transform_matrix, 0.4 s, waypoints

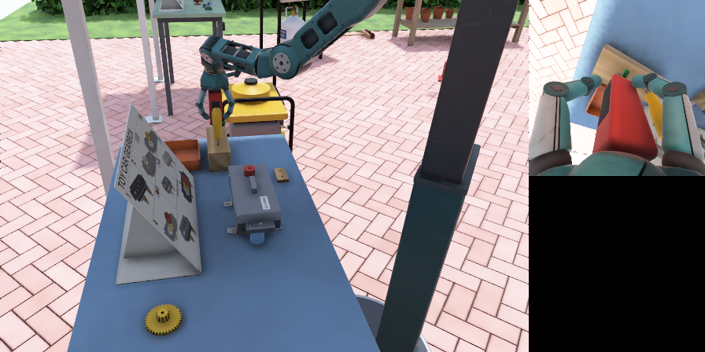R 619 -99 143, 0 0 -100, -62 79 0, 52, tips 0 -35 152, 29 17 151, -30 17 151. Base. Camera -162 962 727, 41 -74 -54, -87 -50 1
matrix: -0.788 -0.615 -0.002 0.619 -0.615 0.788 0.001 -0.099 0.001 0.002 -1.000 0.143; gripper: 0.052; thumb: 0.000 -0.035 0.152; index: 0.029 0.017 0.151; middle: -0.030 0.017 0.151
base: 0.000 0.000 0.000

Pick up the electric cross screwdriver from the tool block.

matrix: -0.788 -0.616 0.003 0.620 -0.616 0.788 0.000 -0.099 -0.002 -0.001 -1.000 0.139; gripper: 0.053; thumb: 0.000 -0.034 0.152; index: 0.029 0.017 0.152; middle: -0.029 0.017 0.152
